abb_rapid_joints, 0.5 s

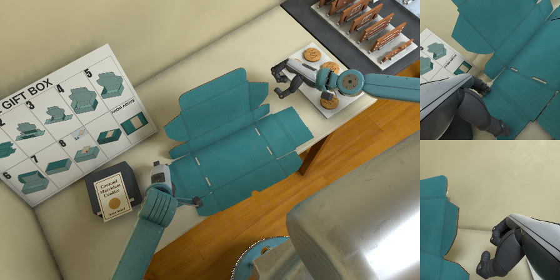R joints 46 60 -65 100 122 2 -12, 552 -189 81, 26 75 -61, 93 -2 37, 3, tips 17 21 106, 20 35 72, 6 44 74. L joints 26 48 -39 127 24 -75 43, 438 210 20, 0 0 -100, -98 19 0, 83, tips 18 -1 126, 21 -99 125, 3 -99 126. Torso joints 293. Base. Camera 130 179 900, 39 -14 -91, -47 -88 -6
T_ROB_R: MoveAbsJ [46.3,59.8,-65.2,100.2,121.5,1.6,-12.4], vmax, fine, tool0;
T_ROB_R: g_MoveTo 3.0;
T_ROB_R: Set_thumb [16.8,21.4,106.4];
T_ROB_R: Set_index [19.8,35.0,72.3];
T_ROB_R: Set_middle [6.2,43.9,73.9];
T_ROB_L: MoveAbsJ [25.6,48.2,-39.1,127.0,24.4,-74.7,43.0], vmax, fine, tool0;
T_ROB_L: g_MoveTo 83.2;
T_ROB_L: Set_thumb [18.0,-1.0,125.7];
T_ROB_L: Set_index [21.2,-99.2,125.5];
T_ROB_L: Set_middle [2.6,-99.1,126.4];
Set_torso [292.5];
Set_base [0.0,0.0,0.0];

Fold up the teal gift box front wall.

T_ROB_R: MoveAbsJ [34.6,61.2,-50.8,105.1,111.9,-9.0,-26.6], vmax, fine, tool0;
T_ROB_R: Set_thumb [16.7,21.2,106.5];
T_ROB_R: Set_index [19.1,35.6,71.6];
T_ROB_R: Set_middle [6.2,43.8,74.5];
T_ROB_L: MoveAbsJ [30.8,49.9,-40.9,126.7,36.8,-69.6,27.9], vmax, fine, tool0;
T_ROB_L: g_MoveTo 89.2;
T_ROB_L: Set_thumb [16.0,4.5,125.0];
T_ROB_L: Set_index [21.2,-99.0,125.3];
T_ROB_L: Set_middle [3.7,-98.8,125.7];
